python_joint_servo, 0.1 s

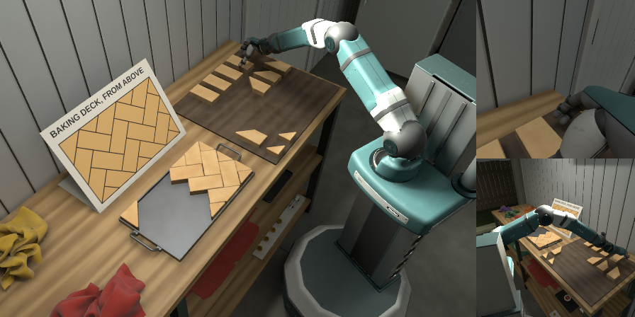R joints 92 59 70 1 47, 66 -784 56, 43 -37 -82, -62 -79 4, 72, tips 15 3 125, 21 90 125, 4 90 126. Torso joints 639. Base. Camera 914 406 1114, -38 -53 -76, -83 56 3
arm.servo_j([1.608, 1.024, 1.219, 0.015, 0.824])
arm.gripper.move(0.072)
arm.move_thumb(0.015, 0.003, 0.125)
arm.move_index(0.021, 0.090, 0.125)
arm.move_middle(0.004, 0.090, 0.126)
torso.move(0.639)
base.move(0.000, 0.000, 0.000)

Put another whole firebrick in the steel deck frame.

arm.servo_j([1.606, 1.065, 1.199, -0.004, 0.817])
arm.move_thumb(0.015, 0.003, 0.124)
